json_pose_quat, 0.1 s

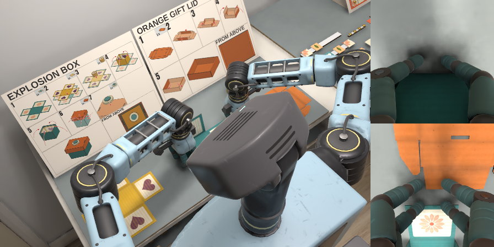R 451 -306 865, 0 -6 -100, -100 -1 0, 23, tips 18 -19 131, 19 19 131, -19 20 131, -19 -19 131. L 449 -85 865, 1 -1 -100, 100 2 1, 22, tips 18 19 131, 19 -19 131, -19 -19 131, -19 20 132. Base. Camera -110 202 1870, 53 -29 -80, -57 -82 -8
{"right": {"position": [0.451, -0.306, 0.865], "rotation": [0.022, 0.711, -0.702, 0.023], "gripper": 0.023, "thumb": [0.018, -0.019, 0.131], "index": [0.019, 0.019, 0.131], "middle": [-0.019, 0.020, 0.131], "ring": [-0.019, -0.019, 0.131]}, "left": {"position": [0.449, -0.085, 0.865], "rotation": [0.006, 0.702, 0.713, -0.002], "gripper": 0.022, "thumb": [0.018, 0.019, 0.131], "index": [0.019, -0.019, 0.131], "middle": [-0.019, -0.019, 0.131], "ring": [-0.019, 0.020, 0.132]}, "base": [0.000, 0.000, 0.000]}

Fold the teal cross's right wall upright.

{"right": {"position": [0.451, -0.300, 0.865], "rotation": [0.021, 0.712, -0.701, 0.021], "index": [0.019, 0.020, 0.130], "ring": [-0.019, -0.020, 0.131]}, "left": {"position": [0.448, -0.086, 0.860], "rotation": [0.001, 0.702, 0.712, -0.002], "thumb": [0.018, 0.019, 0.132], "middle": [-0.019, -0.021, 0.133], "ring": [-0.019, 0.018, 0.132]}}
